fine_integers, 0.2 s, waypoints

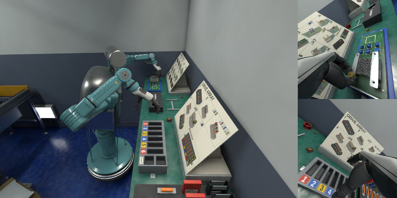R 340 -419 240, 0 0 -100, 94 -35 0, 96, tips 15 -12 123, 21 106 124, 4 106 125. L 590 446 64, -1 0 -100, -60 80 1, 18, tips 16 -29 124, 24 -62 125, 6 -62 125. Base. Camera 255 -1069 701, 13 85 -52, 99 -17 -3
33968,-41942,24047,25783,17932,10,9600,1504,-1205,12307,2121,10566,12424,405,10634,12532,59004,44612,6360,9934,-29691,-130,1769,1587,-2939,12394,2423,-6203,12489,648,-6214,12523,0,0,0

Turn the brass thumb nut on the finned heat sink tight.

33917,-41939,24068,25779,17928,18,9600,1500,-1198,12308,2123,10560,12426,403,10630,12534,58955,44562,6709,16199,-26813,-21,2190,1592,-2839,12394,2431,-6398,12481,648,-6427,12525,-2,-3,0
